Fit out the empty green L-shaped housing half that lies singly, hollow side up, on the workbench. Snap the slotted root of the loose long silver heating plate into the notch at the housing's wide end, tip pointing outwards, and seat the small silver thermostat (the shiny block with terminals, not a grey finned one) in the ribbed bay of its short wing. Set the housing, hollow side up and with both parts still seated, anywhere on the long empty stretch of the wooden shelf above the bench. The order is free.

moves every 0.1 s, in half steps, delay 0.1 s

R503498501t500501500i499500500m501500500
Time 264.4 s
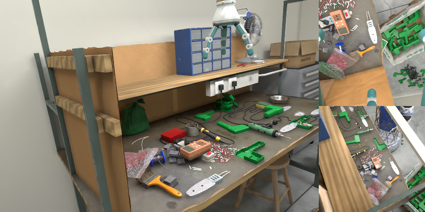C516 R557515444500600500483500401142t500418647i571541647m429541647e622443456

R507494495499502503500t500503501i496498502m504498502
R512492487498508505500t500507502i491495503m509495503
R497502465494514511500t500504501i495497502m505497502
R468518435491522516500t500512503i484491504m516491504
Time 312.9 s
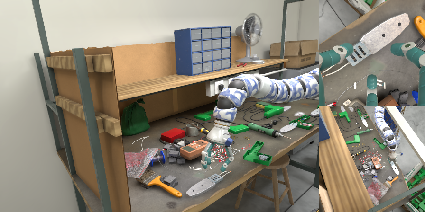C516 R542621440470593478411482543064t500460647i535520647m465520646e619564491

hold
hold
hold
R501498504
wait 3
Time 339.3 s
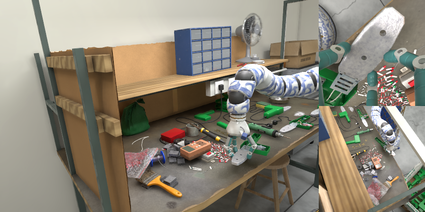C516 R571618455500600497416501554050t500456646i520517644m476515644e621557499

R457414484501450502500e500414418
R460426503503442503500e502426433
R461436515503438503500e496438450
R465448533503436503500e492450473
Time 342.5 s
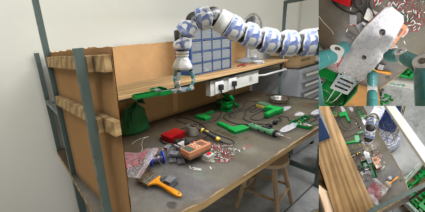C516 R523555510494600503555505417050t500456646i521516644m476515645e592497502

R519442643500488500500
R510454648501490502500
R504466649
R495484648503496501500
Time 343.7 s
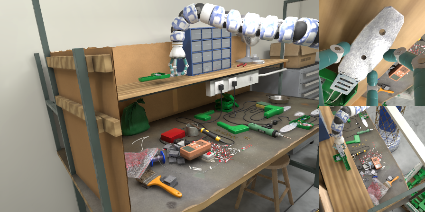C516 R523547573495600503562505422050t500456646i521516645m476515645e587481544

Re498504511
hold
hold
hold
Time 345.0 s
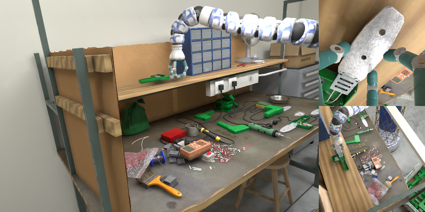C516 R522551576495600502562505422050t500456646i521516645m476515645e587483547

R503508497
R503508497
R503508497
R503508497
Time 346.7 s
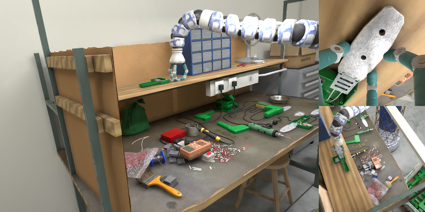C516 R522555576495600502562505422050t500455646i521516644m476514645e587486546

Rt500518496i497488497m503493498
R503498497t500499500i499500500m501500500
Rt500498500i502501500m498501500
Rt500496500i504502500m496501500
Rt500492500i516507501m485507501
Rt500491500i522509501m481509501
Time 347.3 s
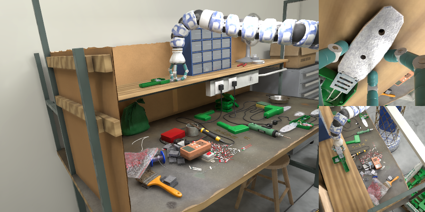C516 R522555576495600502562505422055t500452646i522517644m474516645e587486546

Rt500497500i522508501m487507501
Rt500504500i519507501
Rt500507500i515505500
Ri511504500
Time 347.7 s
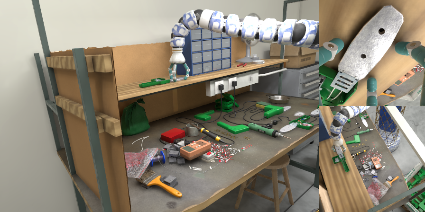C516 R522555575494600502562505422084t500447646i542524645m458524646e587486546

Ri508502501
Ri504501501
R502492499t500503500i496498501m504498500
R503476501t500507500i489495501m508495500
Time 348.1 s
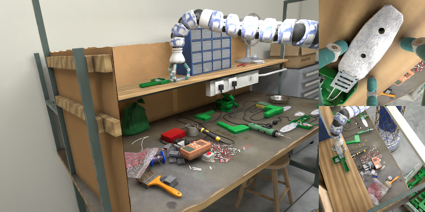C516 R522555575495600502562505422085t500451646i548526646m458524646e587486546

R502458495501504502500t500499500i494498501m499501500
R500444483500510500500
R495448465500524500500t500496500
R491462450500540500500
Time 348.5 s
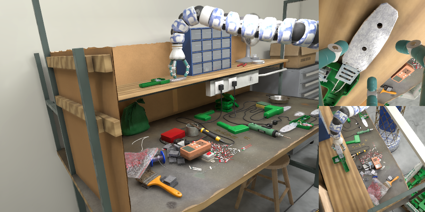C516 R522549574495600502560505420080t500452646i542524647m459524646e587483546

R490478435499552498500
R491488426499556498500
R493492426499558498500
R493494426500560500500
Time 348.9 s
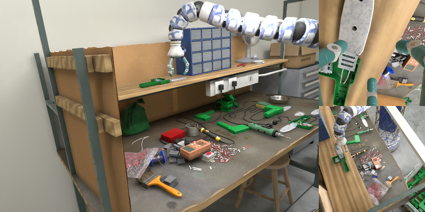C516 R520545564496600503535505406081t500451646i542524647m458525646e585480540

R492494424500560500500
R494496423500560500500
R494496423500560500500
R496496424500560500500
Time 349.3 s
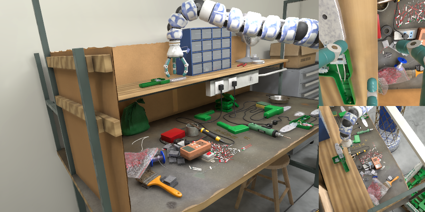C516 R519545552498600505501505400081t500451646i542524647m458525646e584480532

R497496426500558500500
R499496430500554500500
R500498438500548500500
R499498449500542500500
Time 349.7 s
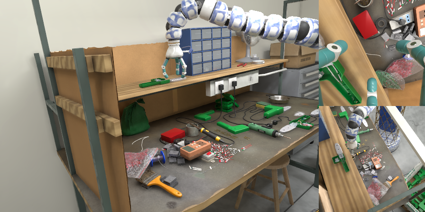C516 R518544540499600506468505405081t500451646i542524647m458525646e583479524

R501498459500534500500
R502498467501526502500
R502498478501518502500
R503498486
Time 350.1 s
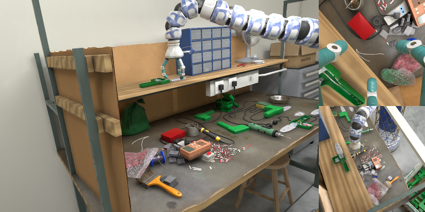C516 R518544534500600506451505413081t500451646i542524647m458525646e583479520

hold
hold
hold
hold
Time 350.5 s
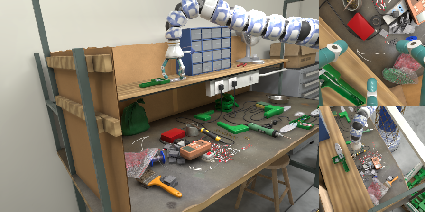C516 R518544533500600506448505415081t500451646i542524647m458525646e583479519

hold
hold
hold
hold
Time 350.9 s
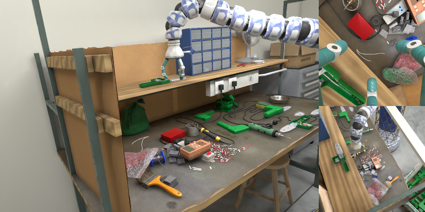C516 R518544533500600506448505415081t500451646i542524647m458525646e583479519

R503498497
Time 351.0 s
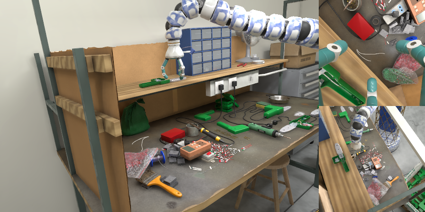C516 R518544533500600506448505415081t500451646i542524647m458525646e583479519

done
